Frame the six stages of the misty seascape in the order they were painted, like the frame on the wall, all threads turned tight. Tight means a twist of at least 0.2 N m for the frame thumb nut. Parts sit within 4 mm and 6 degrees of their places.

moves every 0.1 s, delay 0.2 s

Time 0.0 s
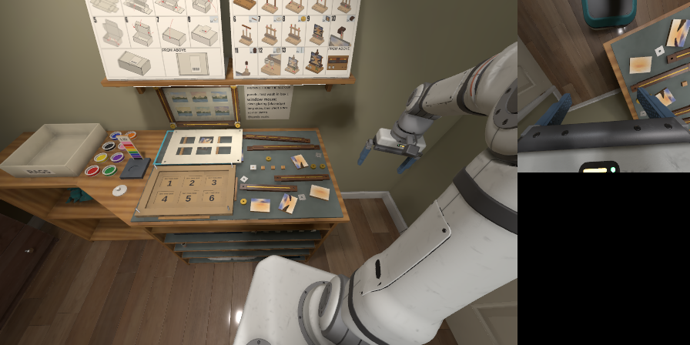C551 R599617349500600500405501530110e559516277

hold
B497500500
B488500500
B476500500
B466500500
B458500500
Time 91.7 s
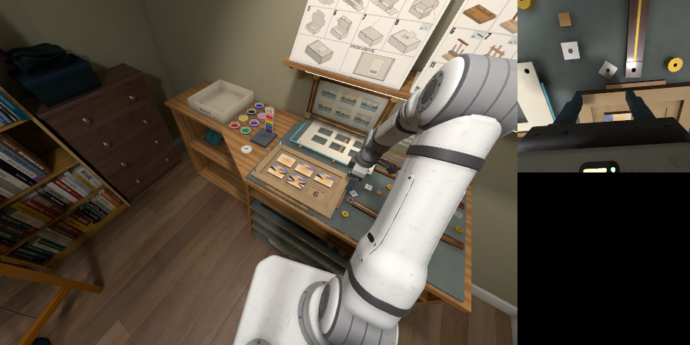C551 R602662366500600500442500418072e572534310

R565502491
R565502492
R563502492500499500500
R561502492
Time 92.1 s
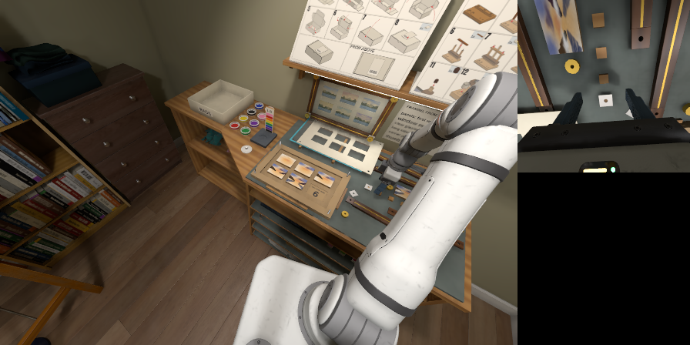C551 R630663361500600500442500418072e587540308

R552501493
R536501496
R519500498
R507500499
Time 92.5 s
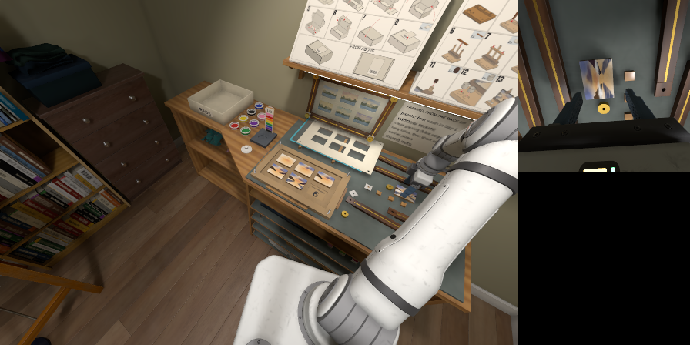C551 R654663358499600500443499418072e601548307

hold
hold
hold
hold
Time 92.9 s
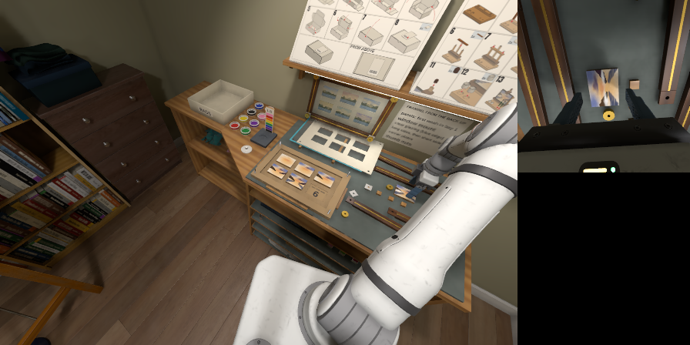C551 R658664358500600500443499418072e603550307

R500504500
R500510500
R500514500
R500514500
R500512500
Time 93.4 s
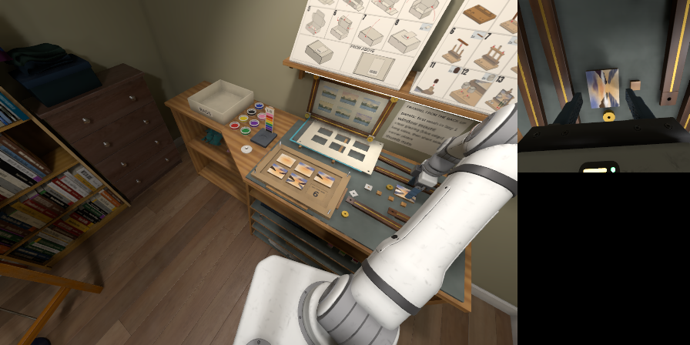C551 R658666358500600500443500418072e604551307

R500510500
R500505500
hold
R500499500500500499477
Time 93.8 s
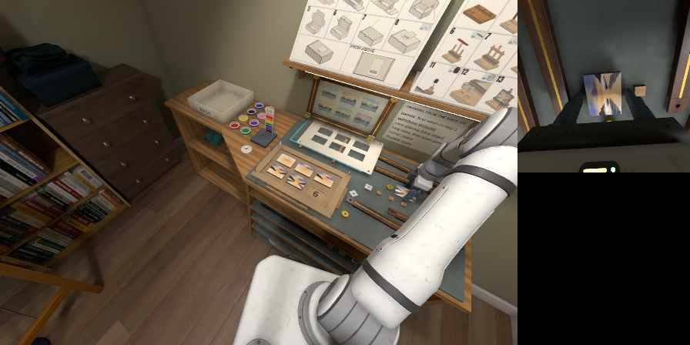C551 R658671358500600500443500418072e605554309

hold
hold
R500500500
hold
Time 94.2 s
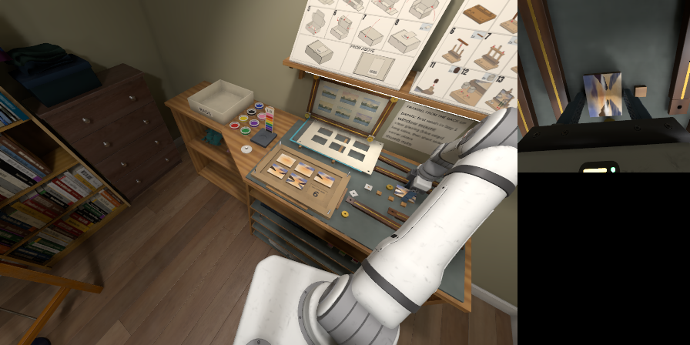C551 R658672358501600499443500418060e605554309

hold
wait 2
R499491500
R496482500
R479477500
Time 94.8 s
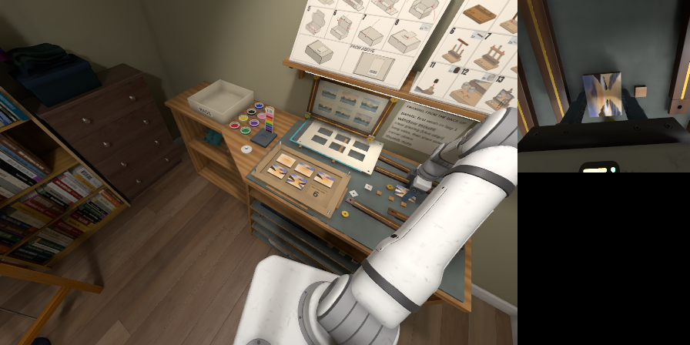C551 R658671358501600499443500418057e605554309

R460480500
R446487500
R439494500
R436498500500500501500
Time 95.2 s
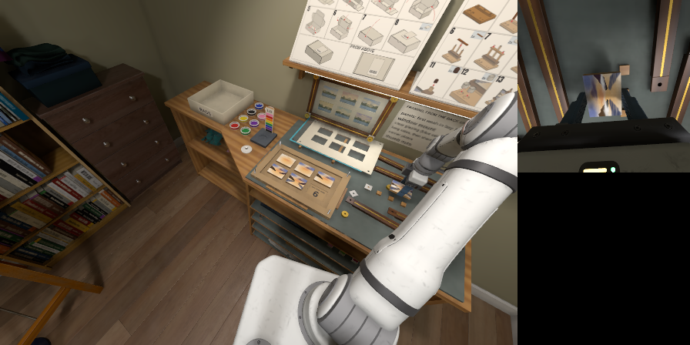C551 R646663358501600500443500418057e598546307

R436498500
R437498500
R437498501
R437498501
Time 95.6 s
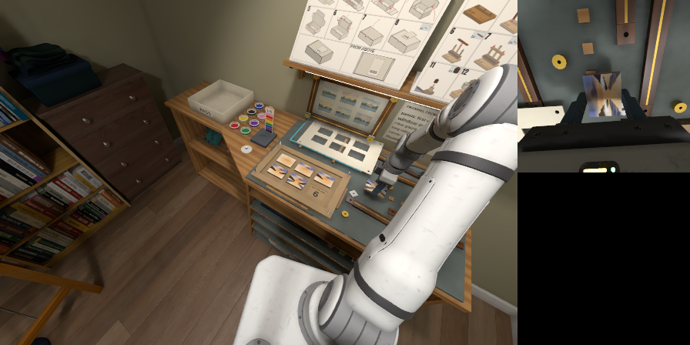C551 R618662358501600500443500418057e584536306

R436498500
R436498500
R437498501500501501500
R439499501
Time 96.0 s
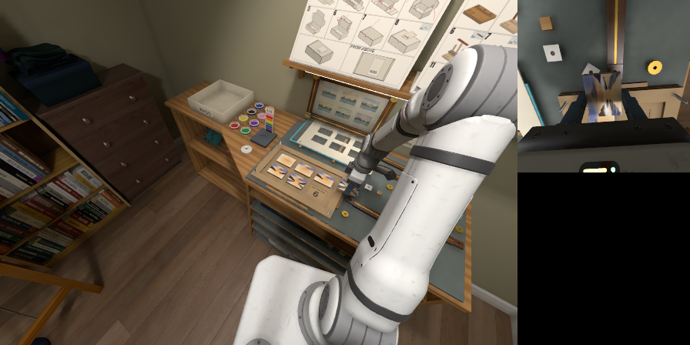C551 R590661359501600500443501418057e569530305

R445501500
R464507501
R484513501
R496511501
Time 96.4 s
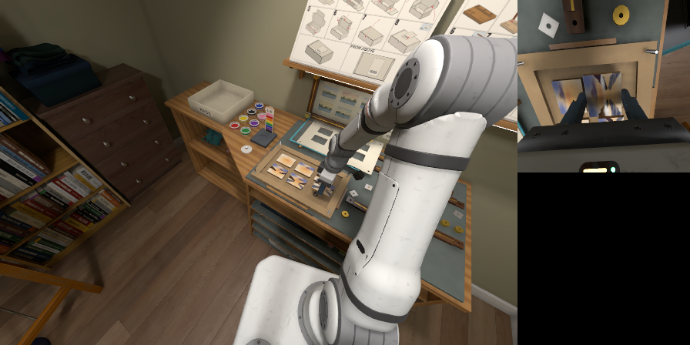C551 R565661359501600500442501418057e556528305

hold
hold
hold
R500503501
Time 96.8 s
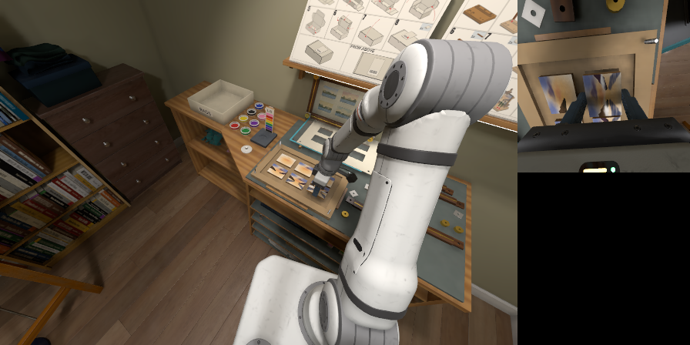C551 R563665359500600500442500418057e555529308

R500505500
R500507500
R501508500500499499500
R500508500
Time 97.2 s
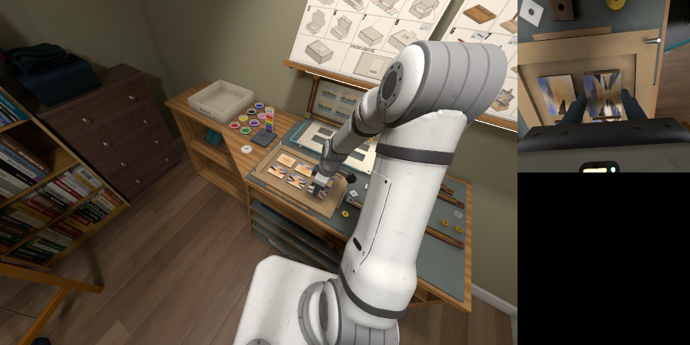C551 R563666359500600500442500418057e555530309

R500506500
hold
hold
R500500500
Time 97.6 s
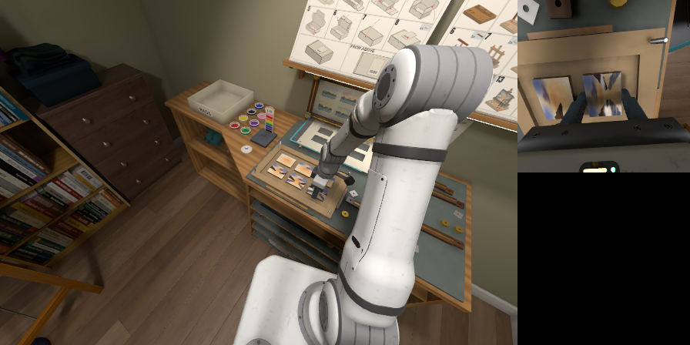C551 R563669359501600500443500418057e555532311

R500500500500500500500
R500500500500500500510
R500500500500500500507
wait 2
R500498500
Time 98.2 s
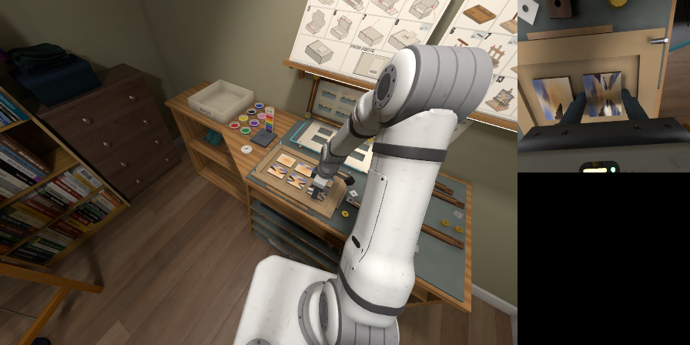C551 R563669359501600500443500418063e555532311

R500490500
R502482504500500500476
R512481520
R522484537
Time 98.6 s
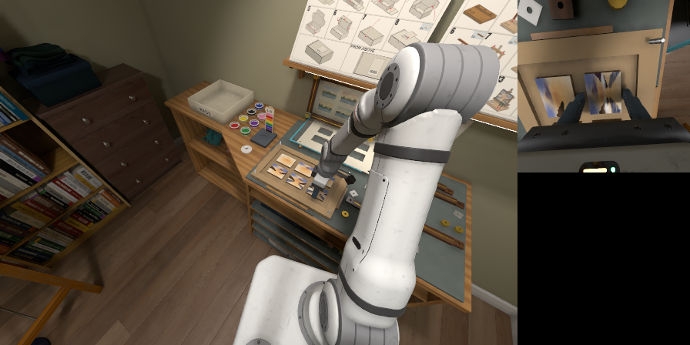C551 R563667359501600500443500418060e555531310

R529493549
R532500554
R533503556
R533504557
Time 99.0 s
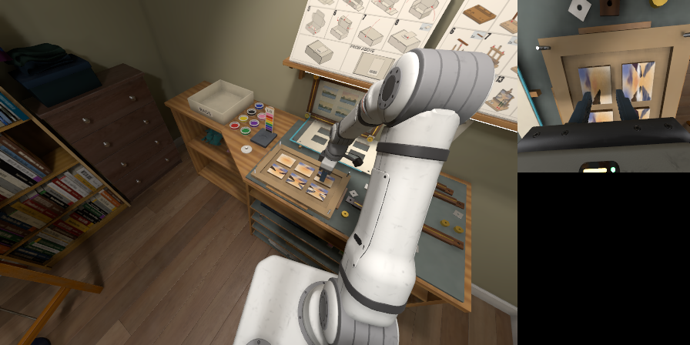C551 R573661376501600499443500418040e559533313

R533504556
R533504556
R534504556
R533504555
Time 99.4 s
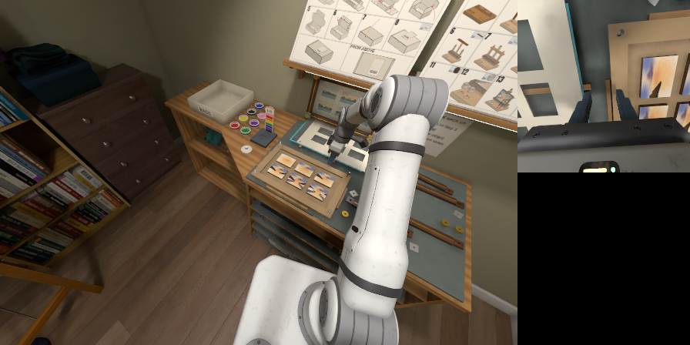C551 R588663401501600499443500418040e566548327

R529503550
R525503544501501500500
R521502537
R516502528501500500500
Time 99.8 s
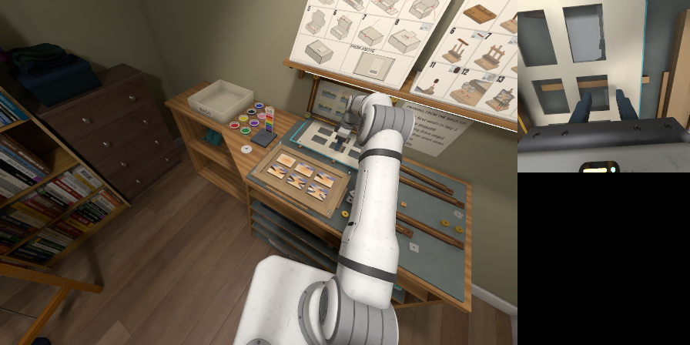C551 R602664423501600499442499418040e574570340

R510501517
R504500507
hold
hold
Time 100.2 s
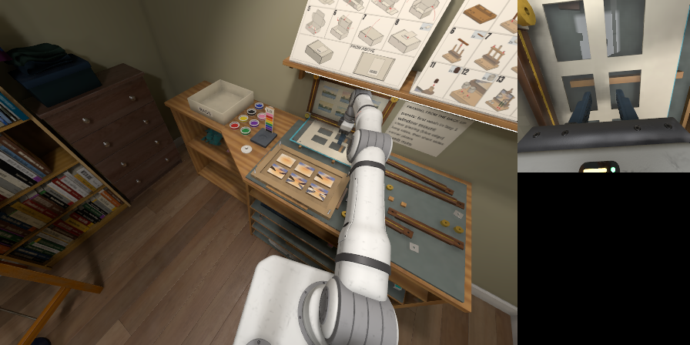C551 R608665433501600499442500419040e578593346

hold
R500503500
R500506500
R500509500
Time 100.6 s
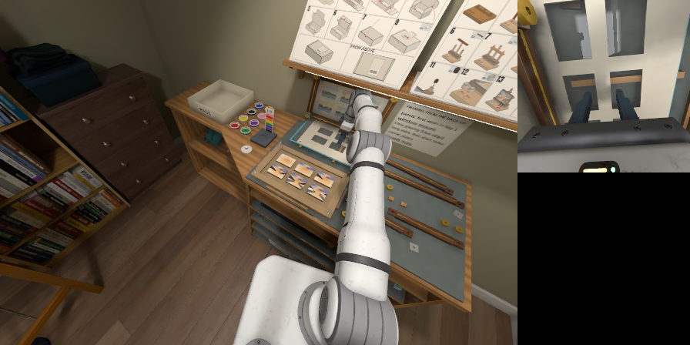C551 R608665434501600500442500419040e578594346

R500508500
R500505500
hold
hold
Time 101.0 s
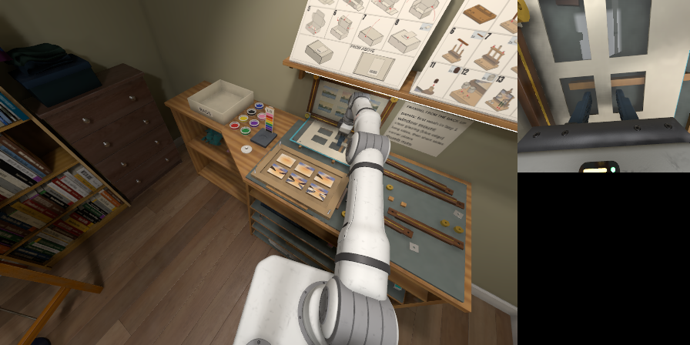C551 R608668434501600500442500418040e578596347

R500500500500500500481
hold
hold
hold
R500500500
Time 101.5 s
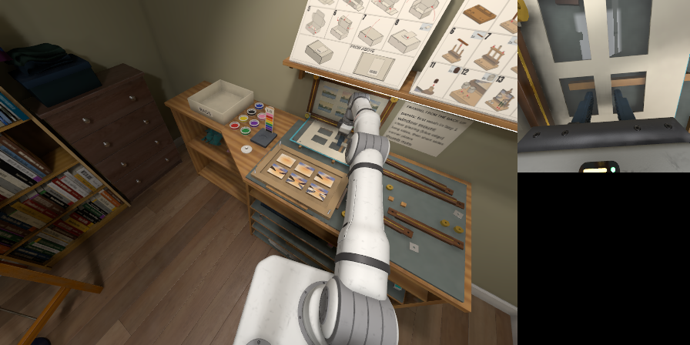C551 R608668434501600500442500418030e578597347

hold
hold
hold
R498496497
R494493492499500500500
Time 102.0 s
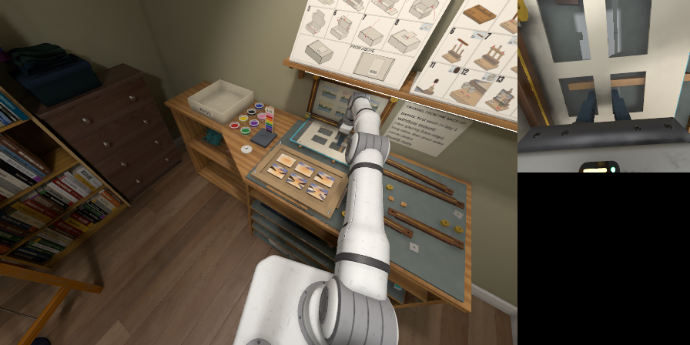C551 R608668434501600500442500418026e578596347

R488491484498500502500
R483491477496500503500
R480488475493500505500
R478485476492500506500
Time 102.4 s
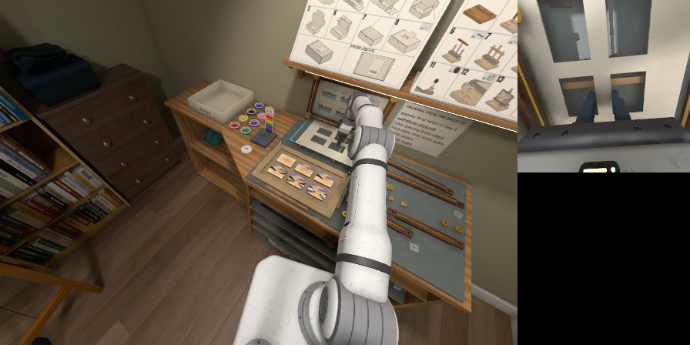C551 R605666430499600498442498418026e577587345

R473487478495500503500
R467490477500500500500
R461492473502500498500
R459494469502500498500
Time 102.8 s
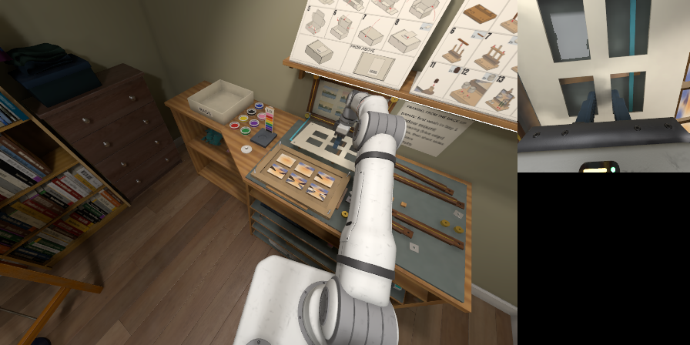C551 R595662420493599489442487419025e573574341

R457495465503500498500
R454494462503500498500
R453494461503500498500
R454495461503499498500
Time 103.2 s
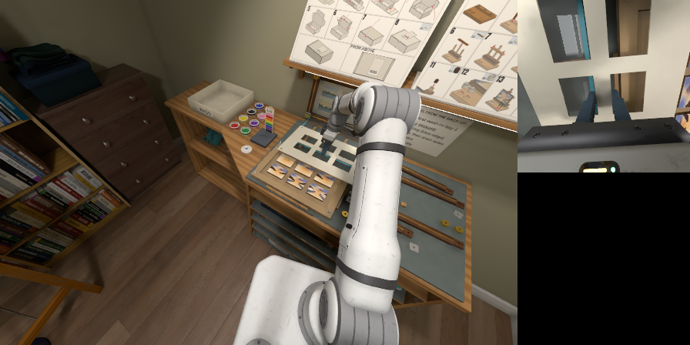C551 R577659407497600494442493419025e563554332

R457497462502499498500
R461499463501500499500
R473502471
R485503481500500500500
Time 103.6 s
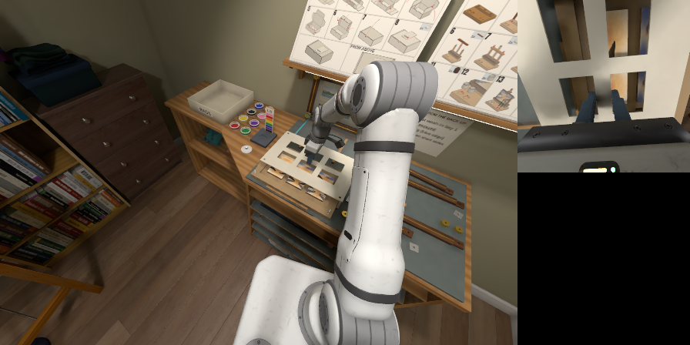C551 R557657391500600499443500418025e552539321

R493502491
hold
hold
hold
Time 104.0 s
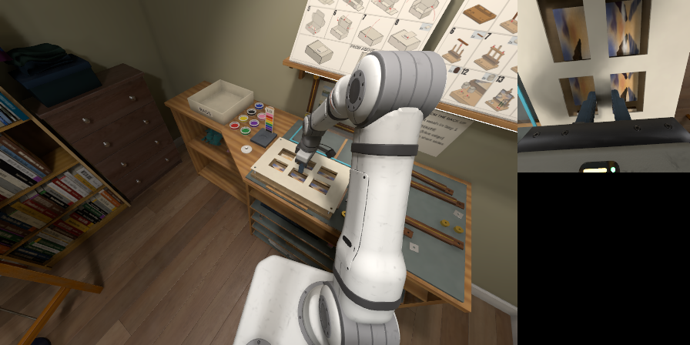C551 R549658381501600500442500418025e547535316

hold
R500503500
R500506500
R500509500
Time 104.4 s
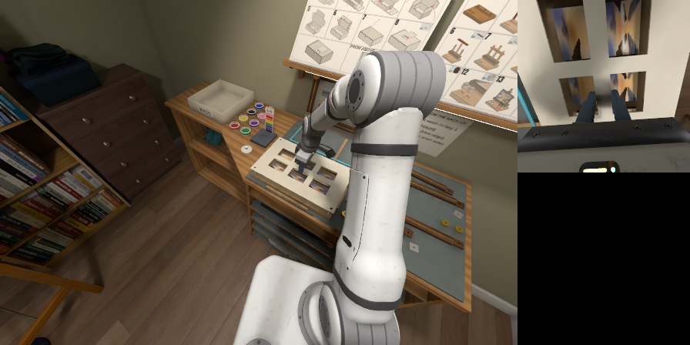C551 R549659381501600500442500418025e547535316

R500510500
R501512500
R501513500
R500511500
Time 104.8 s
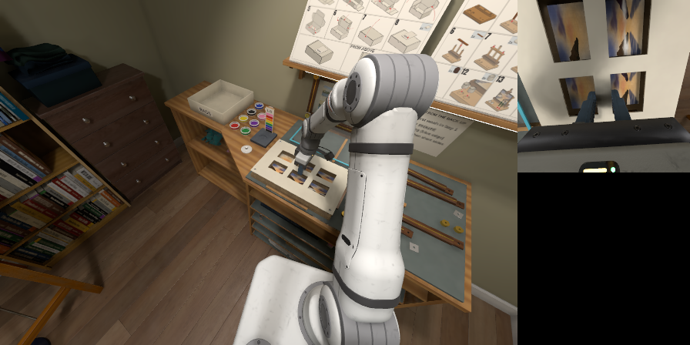C551 R549662382501600500443500418025e547536318

R499508500
R500505499
hold
R500500500
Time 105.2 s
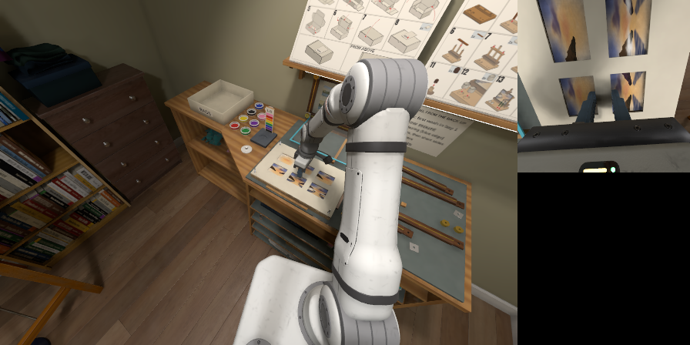C551 R549667382501600500443500418025e547539321

hold
R500500500500500500510
R500500500500500500506
hold
R500499500
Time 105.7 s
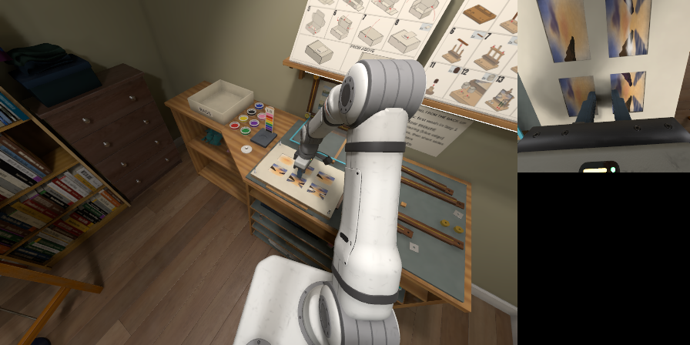C551 R549668382501600500443500418026e547539321

R500498500
R500492500
R502485501500500499492
R514481503502502494500
